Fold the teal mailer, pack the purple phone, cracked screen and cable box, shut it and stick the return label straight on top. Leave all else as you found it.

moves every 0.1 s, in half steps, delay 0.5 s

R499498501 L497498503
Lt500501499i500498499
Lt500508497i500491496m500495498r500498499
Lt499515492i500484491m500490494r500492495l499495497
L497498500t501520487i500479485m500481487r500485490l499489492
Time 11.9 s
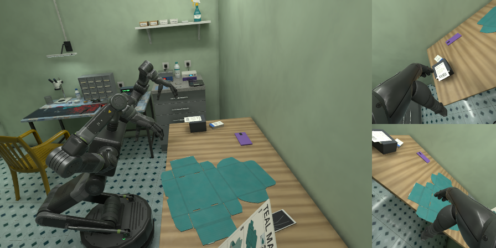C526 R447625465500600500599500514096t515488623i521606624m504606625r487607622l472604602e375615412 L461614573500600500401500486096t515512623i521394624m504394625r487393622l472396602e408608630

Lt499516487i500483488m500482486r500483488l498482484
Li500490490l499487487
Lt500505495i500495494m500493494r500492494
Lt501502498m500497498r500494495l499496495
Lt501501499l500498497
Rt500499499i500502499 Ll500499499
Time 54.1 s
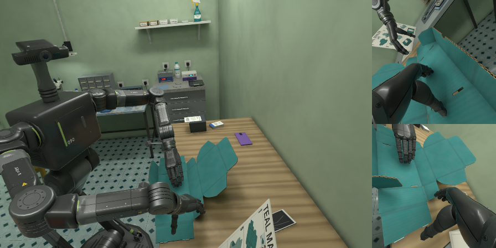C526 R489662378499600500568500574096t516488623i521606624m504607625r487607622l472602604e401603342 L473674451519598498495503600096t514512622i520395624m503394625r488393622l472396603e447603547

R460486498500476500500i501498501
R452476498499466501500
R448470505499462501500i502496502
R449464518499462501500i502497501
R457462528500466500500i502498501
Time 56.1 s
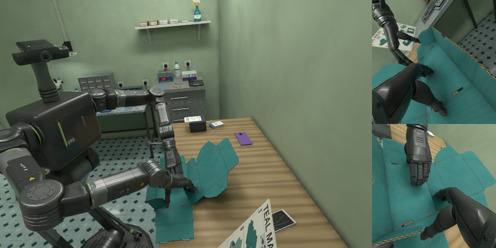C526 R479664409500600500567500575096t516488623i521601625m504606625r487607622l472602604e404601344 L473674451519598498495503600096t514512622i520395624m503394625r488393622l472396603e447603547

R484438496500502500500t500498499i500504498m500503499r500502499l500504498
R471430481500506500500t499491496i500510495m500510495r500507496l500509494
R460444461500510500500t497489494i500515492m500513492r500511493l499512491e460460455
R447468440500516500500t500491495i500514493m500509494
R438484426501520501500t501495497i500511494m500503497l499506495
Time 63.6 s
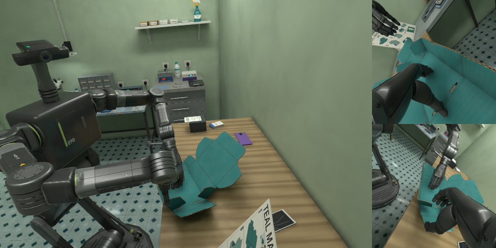C526 R476638385500600501504499600059t515510624i521584625m504584625r488584622l473587609e404586343 L474674451519598499494502600096t516513622i519394624m500392625r487393622l472396603e447603547

R540514502503526497500t500493500i500506500m500506500r500506500l499506497
R540516499501526499500t500498500i500502500m500502500r500502500l499505498
R541514498501528499500t500493500i500506500m500507500r500506500l499507497
R540512499503528497500t500498500i500503500m500503500r500503500
R538512501503528497500t500494500i500506500m500506500r500507500l499507497
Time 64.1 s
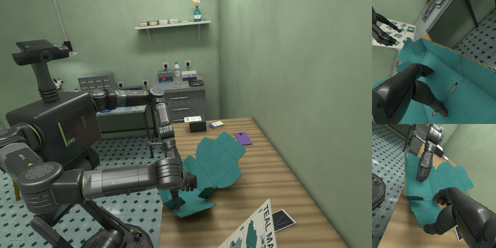C526 R487641385501600503528497596073t515503624i521591625m504591625r488591622l473591609e407588346 L474674451519598499494502600096t516513622i519394624m501392625r487393622l472396603e447603547

R538512501503526497500t500497500i500503500m500503500r500503500
R538514501503526500500t500494500i500505500m500506500r500506500l499507497
R540516499503526500500t500498500m500503500r500503500
R537518499501526499500t500495499i500505499m500506500r500506500l500505497
R531522499503524497500
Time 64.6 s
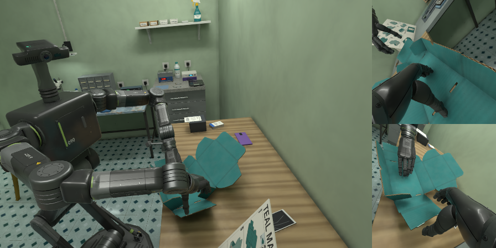C526 R497645384504600505550494587086t515497624i521597625m504597625r487597622l473594607e410591350 L474674451519598499494502600096t516513622i519394624m501392625r487393622l472396603e447603547

R520534500501516499500
R510548501e507522521
R504556501
R499558499
R487542496
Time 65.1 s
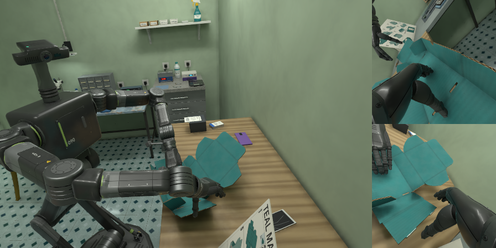C526 R507650384505600506568492573096t515490624i521605625m504605626r487606622l472602604e414593356 L474674451519598499494502600096t516513622i519394624m501392625r487393622l472396603e447603547

R476522488499498499500
R464506479
R456502474500498500500
R450500474500496500500
R449500475
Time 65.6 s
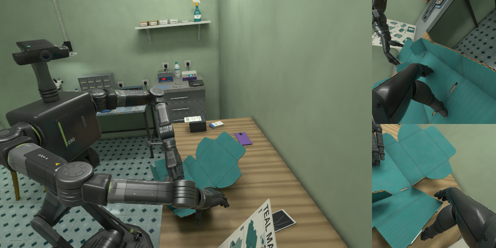C526 R509663384506600507571491569096t515488623i521605624m504606626r487607622l473603603e416600361 L474674451519598499494502600096t516513622i519394624m501392625r487393622l472396603e447603547

R447500477500496500500i501497501e461486448
R450498477501496501500
R447498480501496501500m502495500
R447500482501496501500m502494501
R450500485499496501500m503494501
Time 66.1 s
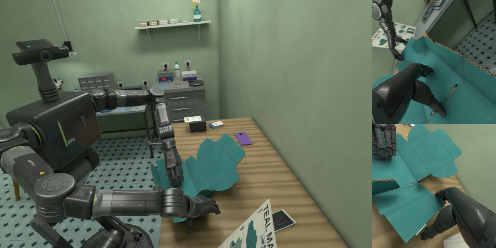C526 R499664379506600506570491571096t515488623i520607624m504607626r487607622l473603603e408600350 L473674451518598498495503600096t512513622i521394624m504391625r487393622l472396603e447603547

R457500487499496501500i500502499m503494501
R473500493m503494501
hold
Ri500503499m503494501
Rm504494501
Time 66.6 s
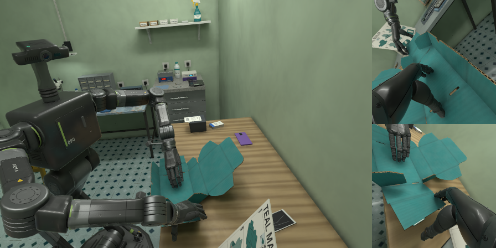C526 R487664374507600507569491572096t515488623i521604625m502609625r487607622l473603603e398598338 L473674451518598498497503600096t509512622i521394624m505390624r487393622l472396603e447603547

Ri500504499
R499486501t500504501i500494500m502498500r500494500l500495503 L503508508m499504501
R500464503t500510501i500488501m501499500r500488500l500490505 L507488504506494503500t507501501i499500500m499503500r500498499l500498499
R503446503500498500500t500510501i500491501m500499500l500490505e503470497 L514466497504488504500t506492503i500504502m499508501r500505500l500504502
R504438504t500512500i500492500r500489499l500489503e500464497 L515444484501484504500t503486502i500510502m500512501r500511500l501509505
R502442510500496500500t500513500i500490500r500489500l500491502 L514430474500478508500i500510502m500511501r500512500l500507504
